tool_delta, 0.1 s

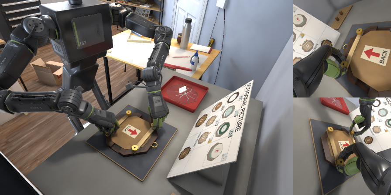R -145 579 470, -1 100 0, 97 1 24, 16, tips 15 31 124, 24 62 125, 5 61 125, -10 41 57, -22 41 51. L 54 578 513, 0 100 1, -33 -1 94, 16, tips 15 -32 124, 24 -63 125, 6 -62 125, -9 -41 57, -22 -41 52. Base. Camera 632, 2 64 77, 100 -4 0

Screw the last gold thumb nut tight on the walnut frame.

R501501500499500537486t502516494i498491497m500493497r500500500l500500499 L500500501500501535485t502485495i498509497m500507497r499499499l500500500 B500500500
